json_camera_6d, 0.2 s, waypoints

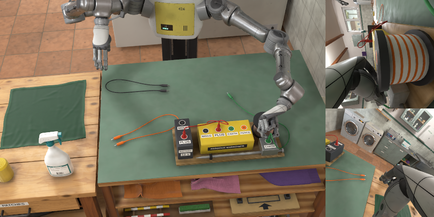R -247 -223 1775, 4 66 75, -14 74 -65, 104, tips 9 -10 133, 25 112 135, 7 113 135, -11 113 131. L 456 128 1717, 0 99 -15, 99 2 12, 0, tips 18 -40 122, 19 -61 123, 7 -49 68, -12 -47 60. Base. Camera 1459, -4 -67 -74
{"right": {"position": [-0.247, -0.223, 1.775], "rotation": [0.990, 0.074, -0.122, -0.136, 0.744, -0.655], "gripper": 0.104, "thumb": [0.009, -0.010, 0.133], "index": [0.025, 0.112, 0.135], "middle": [0.007, 0.113, 0.135], "ring": [-0.011, 0.113, 0.131]}, "left": {"position": [0.456, 0.128, 1.717], "rotation": [-0.119, 0.147, 0.982, 0.993, 0.018, 0.117], "gripper": 0.000, "thumb": [0.018, -0.040, 0.122], "index": [0.019, -0.061, 0.123], "middle": [0.007, -0.049, 0.068], "ring": [-0.012, -0.047, 0.060]}, "base": [0.000, 0.000, 0.000]}

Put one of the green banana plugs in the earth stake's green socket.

{"right": {"position": [-0.247, -0.223, 1.776], "rotation": [0.990, 0.073, -0.123, -0.136, 0.743, -0.655], "gripper": 0.104, "thumb": [0.009, -0.010, 0.133], "index": [0.025, 0.112, 0.135], "middle": [0.007, 0.113, 0.135], "ring": [-0.011, 0.113, 0.131]}, "left": {"position": [0.455, 0.128, 1.716], "rotation": [-0.122, 0.150, 0.981, 0.992, 0.022, 0.120], "gripper": 0.000, "thumb": [0.021, -0.065, 0.109], "index": [0.024, -0.038, 0.108], "middle": [0.007, -0.049, 0.068], "ring": [-0.012, -0.046, 0.060]}, "base": [0.000, 0.000, 0.000]}
